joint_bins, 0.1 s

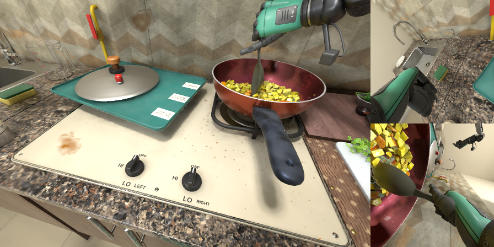R joints 118 53 -84 79 116 -40 -95, 742 -211 195, 89 3 -46, -3 100 0, 0, tips 62 98 78, 23 46 56, 5 44 53, -13 42 48, -29 41 48. L joints 108 55 -48 66 42 -103 36, 617 517 196, -2 0 -100, -71 -70 2, 0, tips 21 -44 81, 18 -48 124, 6 -44 74, -10 -40 66, -22 -38 60. Torso joints 129. Base. Head 0 24. Camera 218 0 304, 76 0 -65, 0 -100 0

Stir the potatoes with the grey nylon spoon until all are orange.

128 128 128 128 128 128 128 0 128 128 128 128 128 128 128 128 128 128 128 128 128 128 128 128 128 128 128 128 128 128 0 128 128 128 128 128 128 128 128 128 128 128 128 128 128 128 128 128 128 128 128 128
